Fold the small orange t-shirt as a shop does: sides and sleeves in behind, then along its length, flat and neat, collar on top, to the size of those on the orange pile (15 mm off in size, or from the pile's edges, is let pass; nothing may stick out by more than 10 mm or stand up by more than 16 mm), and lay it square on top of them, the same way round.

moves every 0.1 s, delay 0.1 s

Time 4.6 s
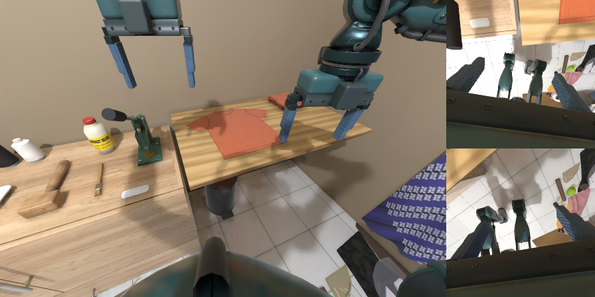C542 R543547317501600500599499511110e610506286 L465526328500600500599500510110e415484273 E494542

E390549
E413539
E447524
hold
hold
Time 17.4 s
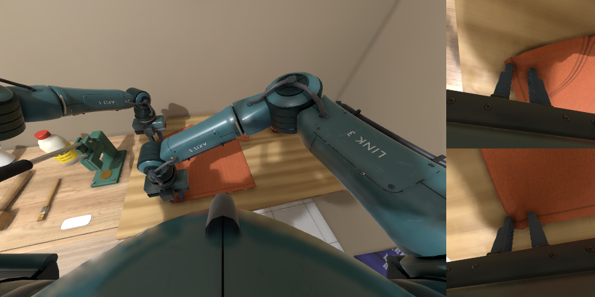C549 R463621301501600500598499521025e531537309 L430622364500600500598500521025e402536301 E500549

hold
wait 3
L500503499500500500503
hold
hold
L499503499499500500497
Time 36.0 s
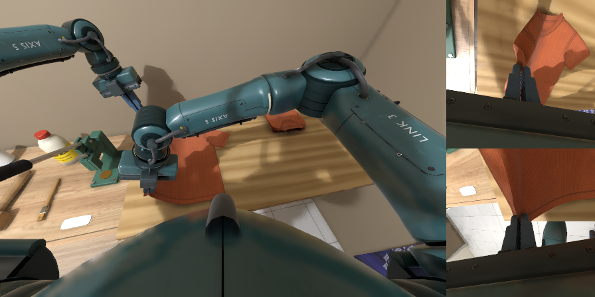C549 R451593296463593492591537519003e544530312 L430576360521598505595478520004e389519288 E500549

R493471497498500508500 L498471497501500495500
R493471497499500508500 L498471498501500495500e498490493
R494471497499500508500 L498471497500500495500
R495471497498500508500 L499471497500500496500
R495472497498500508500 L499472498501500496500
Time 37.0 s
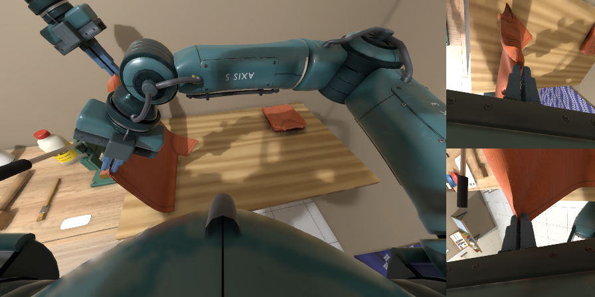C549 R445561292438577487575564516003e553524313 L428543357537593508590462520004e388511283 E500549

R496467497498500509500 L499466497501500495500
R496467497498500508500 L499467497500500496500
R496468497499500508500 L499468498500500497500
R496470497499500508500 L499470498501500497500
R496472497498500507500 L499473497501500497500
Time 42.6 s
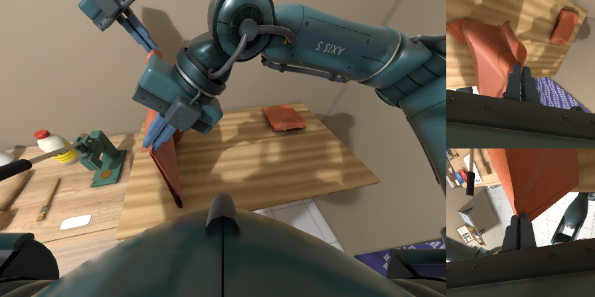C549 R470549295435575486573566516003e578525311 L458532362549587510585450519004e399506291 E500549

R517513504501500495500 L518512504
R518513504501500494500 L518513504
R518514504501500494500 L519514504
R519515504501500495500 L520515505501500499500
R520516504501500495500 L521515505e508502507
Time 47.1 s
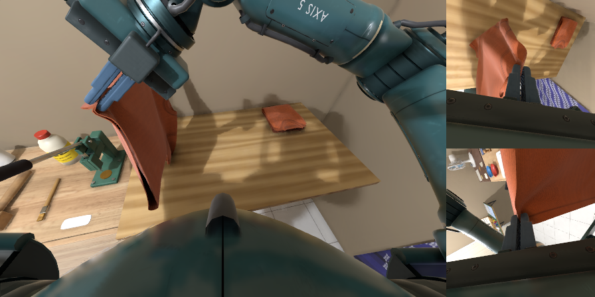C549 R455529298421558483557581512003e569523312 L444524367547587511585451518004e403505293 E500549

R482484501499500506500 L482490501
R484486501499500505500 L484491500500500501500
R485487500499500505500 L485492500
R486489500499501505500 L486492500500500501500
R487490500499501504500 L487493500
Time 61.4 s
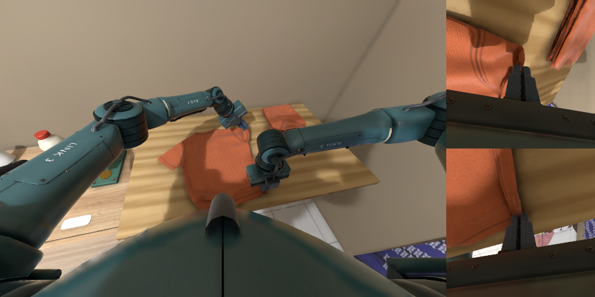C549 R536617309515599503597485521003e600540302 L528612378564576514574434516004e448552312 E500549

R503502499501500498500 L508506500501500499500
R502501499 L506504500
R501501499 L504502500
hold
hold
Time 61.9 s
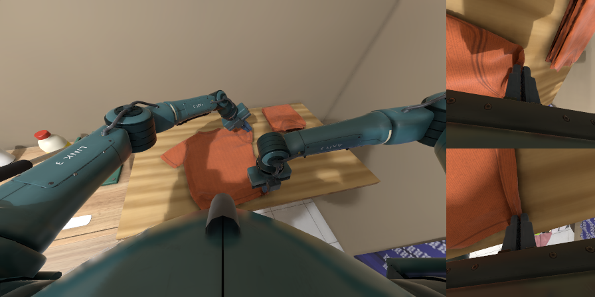C549 R538618308517599504596483521003e600540302 L532614378565575514573433515004e452554312 E500549

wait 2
L499498500
R500499500 L498496499499499501500
R499497499500499500500 L497493499499499502500
R498496498500498500500 L496491498499499503500
R498496497 L494489496499498504500e491482504
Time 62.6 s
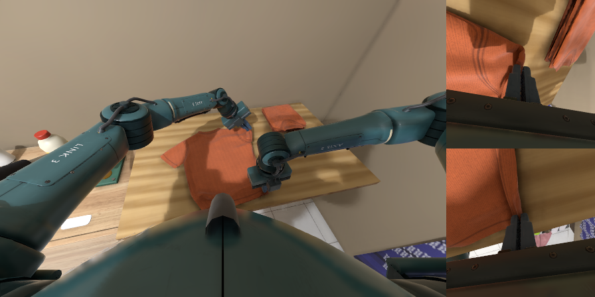C549 R537617308516599504596483522003e600540302 L531612377563576514574435517004e451552312 E500549

R498496497499498501500e500494501 L493487496499498505500
R498496498 L491486496499498506500
R497496498500498501500 L491485495498498506500
R497496497500498501500 L491486496498499506500
R497496498500499501500 L491488496498499506500
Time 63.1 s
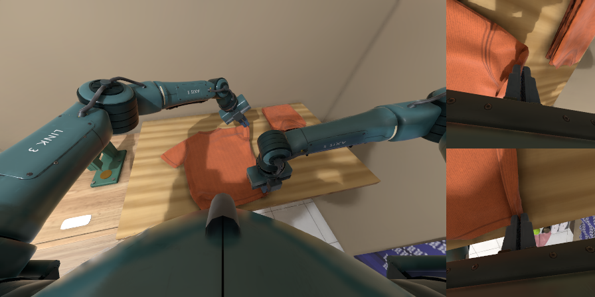C549 R536614306514599504596485525003e600538302 L527604375555582514580443521004e447542313 E500549

R497496499499499502500 L489489495498499506500
R497496499499498502500 L487489495499499506500
R496496498500499502500 L486489495499499506500
R496497498500499503500 L484489494498498506500
R496497499499499503500 L482490493497498507500
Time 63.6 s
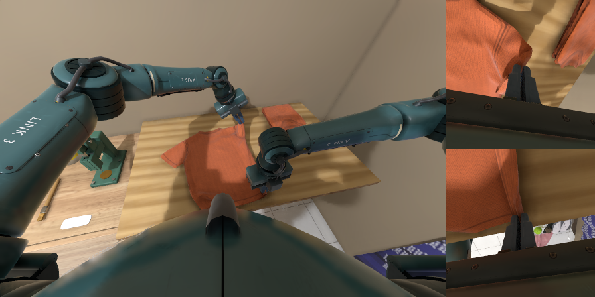C549 R534612305511599503596489527003e600537302 L520598372545588513585453524003e443533314 E500549

R496497499499499503500 L481491493497499507500
R496498499499499503500 L482493494498499507500
R496498499499498503500 L483496494498499507500
R496499498499498503500 L483500494497499508500
R496501498499499503500 L483503495497499508500
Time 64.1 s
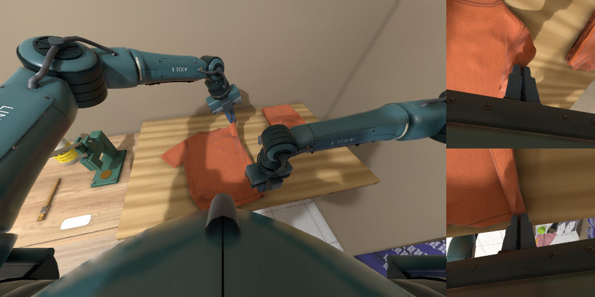C549 R532611305505600502595495530003e602537301 L510595369532594510590466528003e439526313 E500549

R497502499499499503500 L484507494497499509500
R497503499499498503500 L483510494497498509500
R496503499499498503500 L484512494497499509500
R497504499499499503500 L485513495497499509500
R498504499499499503500 L486513495497499508500
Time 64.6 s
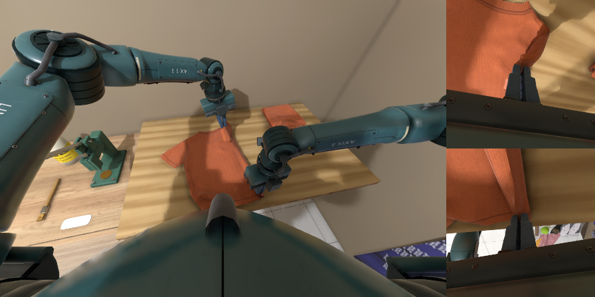C549 R530612304499600500595501532003e603539300 L501600366516599505593483531003e440524312 E500549

R498504499 L488513495498499507500e506500501
R498504499500500501500 L489514496498500507500
R499504499500500501500 L490515496498500506500
R500505500 L490517497498500506500
R499505500 L490518497498500506500
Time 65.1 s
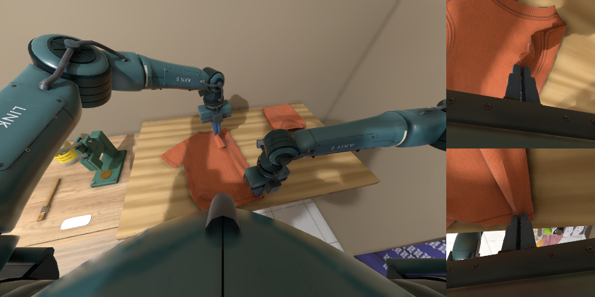C549 R529615304496600499594504533003e604540299 L495607363504600501594496533003e442526313 E500549

R499506500 L491517497498500506500
R499506500499500501500 L491517497498500505500
R500505500 L492516497499500504500
R500504500 L494514498499500504500
R500503500 L496510498499500503500
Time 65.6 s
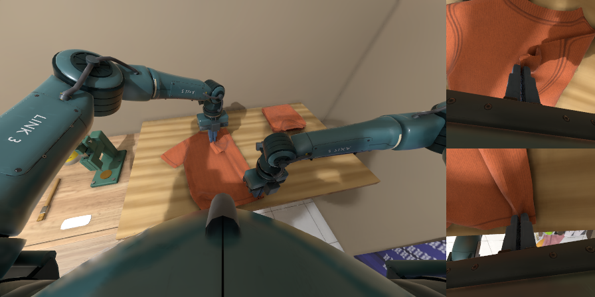C549 R529618304495600498594505533003e604542299 L490617362494600498594506533003e445531313 E500549

R500502500 L497506499499500502500
L498503500
hold
hold
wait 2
R499500500500500500510 L500500500500500500504
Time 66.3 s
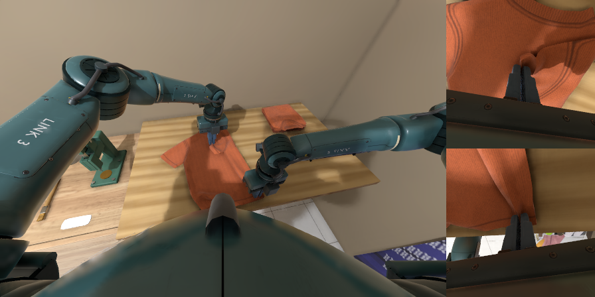C549 R529618304495600498594505533003e604543299 L489619361492600497594509533003e446533313 E500549

R498500499 L499500499500500500511
R497501499 L497501499
R497501499500500500510 L496501499500500500513
R496501499 L496500499
R496501498500500500510 L496500499500500500513
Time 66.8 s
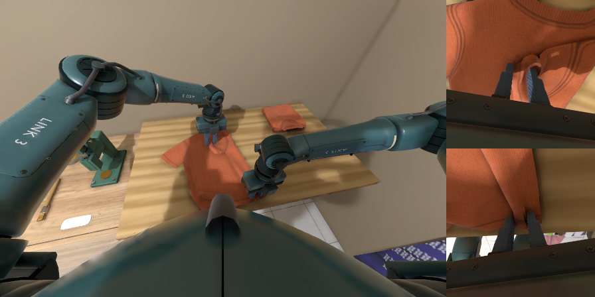C549 R528619303495600498594505532023e603543300 L488619361492600497594509533026e445533313 E500549

R495501498 L495501498
R495501498500500500504 L495501498500500500505
R496500499 L495500498
R497500499 L496499498
R498498499 L496497499
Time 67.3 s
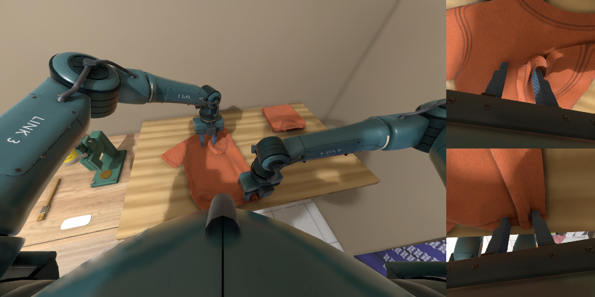C549 R525619302495600498594505532036e600544302 L485620360492600497594509533040e442532313 E500549

R498494499 L497494499500500499500
R498490499 L497490499501500498500
R499487499500500499500 L497486499
R499485500 L496484498500500499500
R498484500501499499500 L495485498500500498500
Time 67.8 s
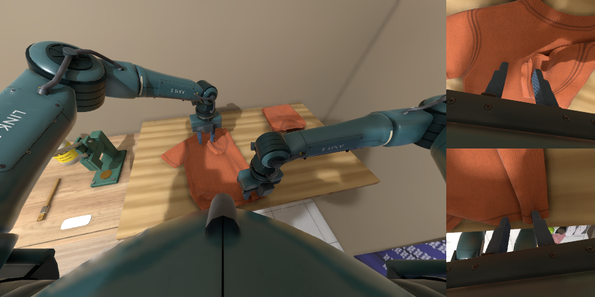C549 R525614302496600498595504532036e600542302 L483614359494600498594507533040e438528313 E500549

R498484500 L493486498
R498484500 L489486498500500498500
R498482500500499499500 L485485497
R497480500500498499500 L480484497501499499497
R497479500500498499500 L477484496501499499497
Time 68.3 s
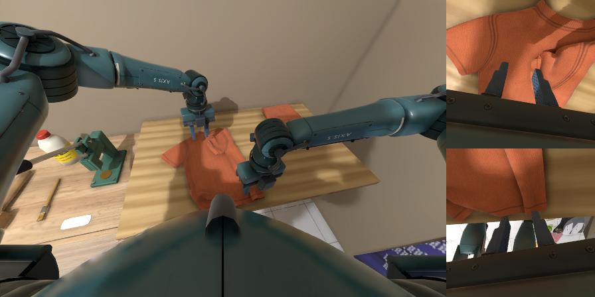C549 R523605302497600499594503534036e599537303 L477606358497600499594504533040e430522311 E500549

R497479501500497499497 L475484496500499498500
R497480501500497499500e496485501 L475485496
R497481500501498499500 L476486496500500499500
R498483500501498499500 L479488496
R498486500500498499500 L481489497500499499500
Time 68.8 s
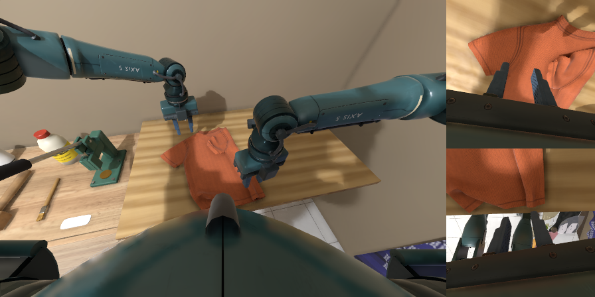C549 R522593302499600500592501539033e597529303 L464597356499600500594501534037e417516305 E500549

R499491501500498499500 L486493497
R499494501 L491496499
L496498499
R500499500
L500500500
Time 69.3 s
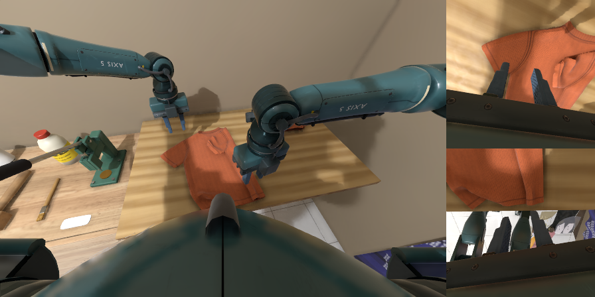C549 R521590302500600500591500541033e596527303 L459595355500600500594500535037e411514302 E500549

hold
R500501500500500500497 L501501500
R501503500500500500497 L505502501
R503506500 L511504503500500500504
R505511501500502500500 L519508504
R507515501500503500496 L526512506501499500504e523504511
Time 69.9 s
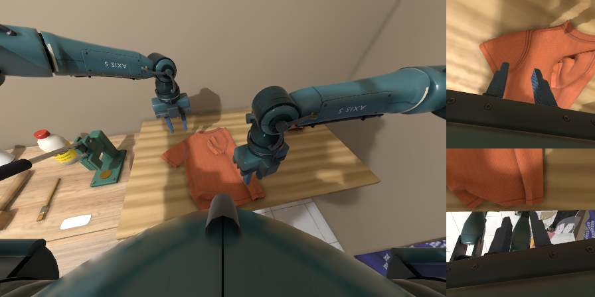C549 R522591302500600500591500541030e596527303 L461595355500600500594500535041e413515303 E500549

R508518501500503500500 L531515507501498500500
R509521502500503500497 L534516507500498500503
R509522502500503500500 L535517508
R509522502500503500500 L533518508500499500500
R508521501500502500500 L527517506
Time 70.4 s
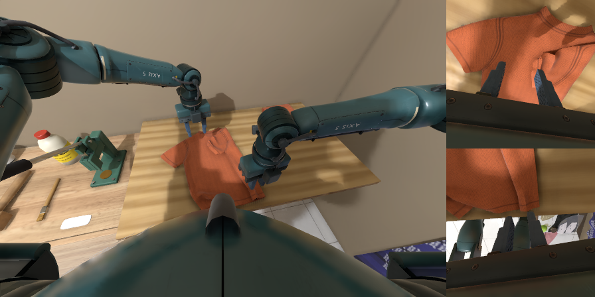C549 R526601303500600500594500535023e600533302 L478604359500600499593500537048e428521310 E500549

R506519501500502500500 L522516504
R504517500 L516515504
R503516500500501500500 L512515503501500500503
R502515501 L509515502
R502514500500501500500 L507515501
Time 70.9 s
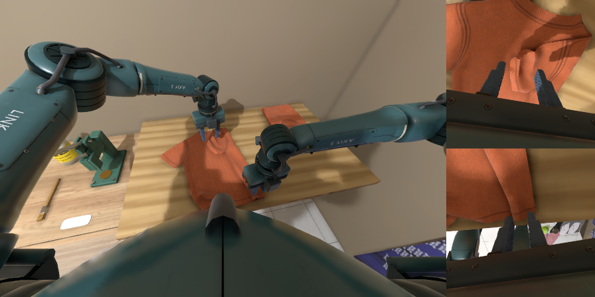C549 R529611303500600500595500532023e602539301 L489613362500600500593500538050e439529313 E500549

R501513500 L506513502
R501511500 L504512501
R501509500 L501509501
R500507500e499500501 L500507500
R500505500 L500506500
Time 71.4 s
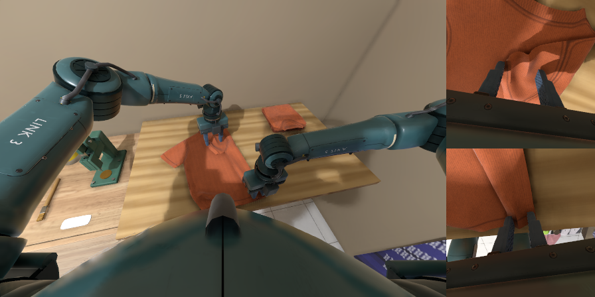C549 R530618304500600500595500531023e602543301 L491619362500600500593500538051e443534314 E500549

R500504500500500500497 L500505500
R500504500500500500509 L500504500500500500497
L500503500500500500496
hold
L500502500499500500503
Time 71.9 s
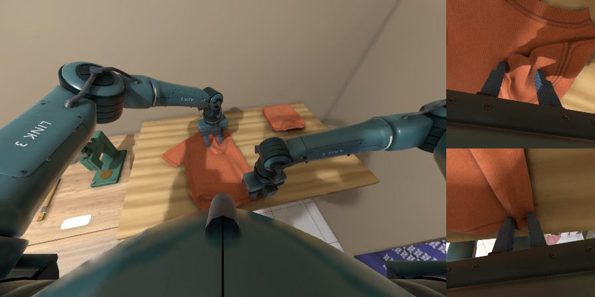C549 R530620304500600500595500531022e601543301 L492622362500600500593500538047e443535314 E500549

hold
L500502499500500500500
hold
hold
L499502499500500500504
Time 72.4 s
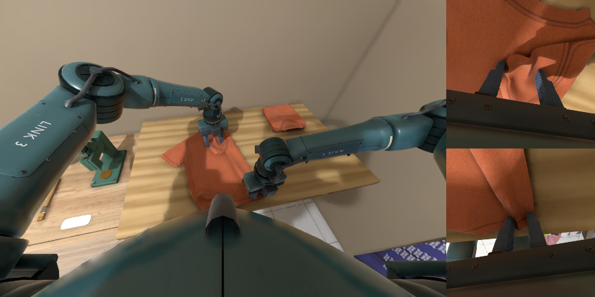C549 R530620304500600500595500531022e601543301 L492622362500600500593500538050e443535314 E500549

R500501500500500501504 L498502499499500500508
R499501500 L497502499
R498501499500500500500 L498502499500500500504
L497502499
R499501500500500500504 L497502499500500501504
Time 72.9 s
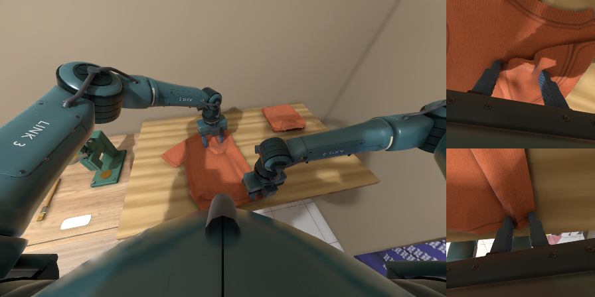C549 R529620304500600500595500531026e601543301 L491622362501600500593499538062e442535314 E500549

R499501500 L497501499
L497502499499500500504
R499501499 L497502499
R499501499500500500504 L497502498500500500504
R499501499 L497501498500500501500
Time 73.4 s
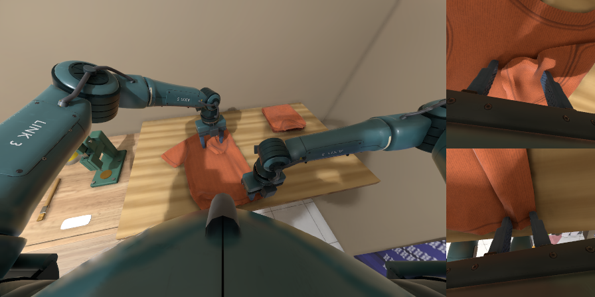C549 R529620303500600500595500531030e601543301 L490622362501600500593499538070e441535314 E500549

R498501500 L497501499500500501504
L497502499
R499501500500500500504 L497502499499500501503
R499501499 L497501499
R499501499 L498502499
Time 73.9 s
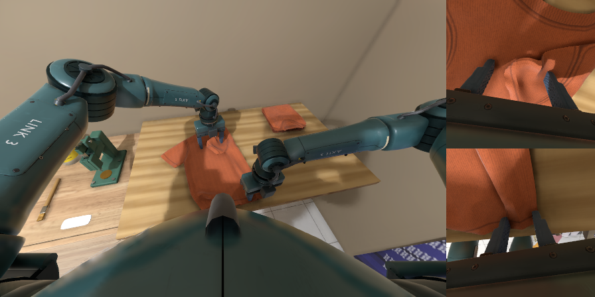C549 R528620303500600500595500531038e600544302 L489622361500600500593500537081e439534314 E500549

L498502499
R499501500
hold
hold
R500498500 L499499499500500500497e501495500
R499495500 L499497499
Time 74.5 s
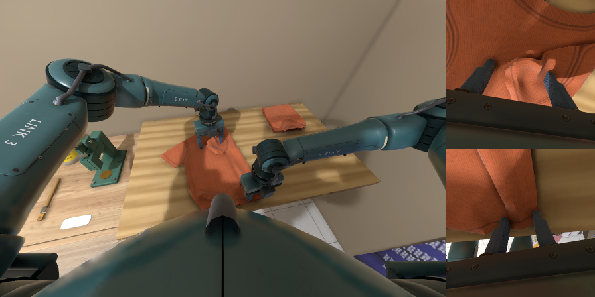C549 R528620303500600500595500531038e600544302 L488622361500600500593500537081e439534314 E500549

R499491500 L499494500
R499488500 L499491500500499501497
R499487500 L499490500
R497488499 L499492500500500500495
R491489498500499500500 L499495501
